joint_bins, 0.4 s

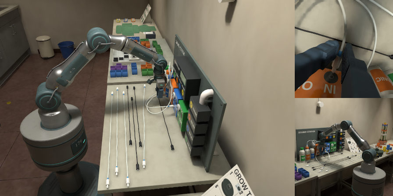R joints -35 41 81 5 55 7, 552 393 75, 1 9 -100, -43 90 8, 11. Torso joints 85. Base. Camera 821 -759 849, -24 79 -56, 96 30 1

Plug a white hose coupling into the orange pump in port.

128 129 127 128 128 128 0 128 128 128 128
